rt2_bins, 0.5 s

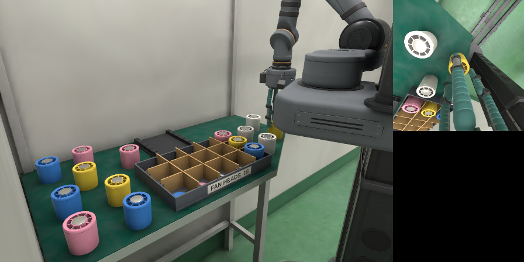R 230 -205 61, -1 0 -100, -52 -85 0, 56. Base. Camera 10 747 389, 48 -80 -36, -86 -51 -1

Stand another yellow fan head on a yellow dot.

0 128 131 155 128 128 128 155 128 128 128
